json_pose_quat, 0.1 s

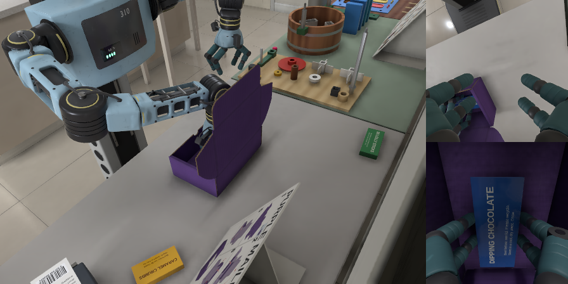R 470 -10 825, 0 -1 -100, -100 -3 0, 55, tips 19 -35 130, 19 36 131, -19 36 131, -19 -36 131. L 349 204 965, -5 -13 -99, 34 93 -14, 60, tips 19 38 120, 19 -38 120, -19 -38 120, -19 38 120. Base. Camera 903 -520 1486, -49 55 -67, 79 61 -8
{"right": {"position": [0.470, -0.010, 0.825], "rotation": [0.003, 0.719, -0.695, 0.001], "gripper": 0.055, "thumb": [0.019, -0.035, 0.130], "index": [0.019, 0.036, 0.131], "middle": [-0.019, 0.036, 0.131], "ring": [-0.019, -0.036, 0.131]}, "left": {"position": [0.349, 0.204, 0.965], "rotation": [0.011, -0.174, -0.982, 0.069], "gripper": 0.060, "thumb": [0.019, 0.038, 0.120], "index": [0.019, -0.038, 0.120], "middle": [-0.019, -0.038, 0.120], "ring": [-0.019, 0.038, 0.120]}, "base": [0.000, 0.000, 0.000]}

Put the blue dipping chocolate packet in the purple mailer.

{"right": {"position": [0.470, -0.009, 0.818], "rotation": [0.002, 0.718, -0.696, 0.001], "gripper": 0.040, "thumb": [0.019, -0.026, 0.129], "index": [0.019, 0.021, 0.129], "middle": [-0.019, 0.022, 0.129], "ring": [-0.019, -0.022, 0.129]}}
